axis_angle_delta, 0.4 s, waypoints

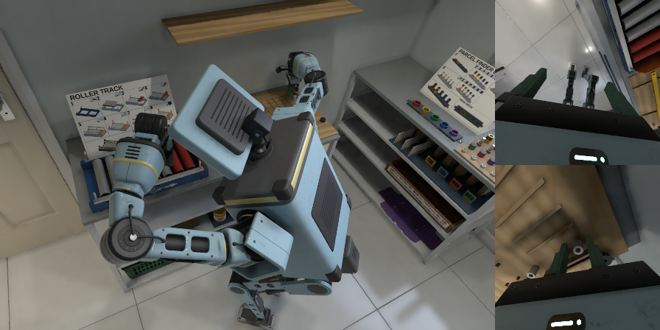R 180 -853 792, 0 0 -100, 43 -90 0, 34. L 413 129 1066, 0 0 -100, 0 -100 0, 110. Base. Camera 1 679 1880, 16 -64 -75, -95 -32 7

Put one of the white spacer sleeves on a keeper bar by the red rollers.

right position: 0.0 0.0 0.0; rotation: -0.61 0.79 0.01 0.2; gripper: 0.8
left position: 0.0 0.0 0.0
base: 0.0 0.0 0.0
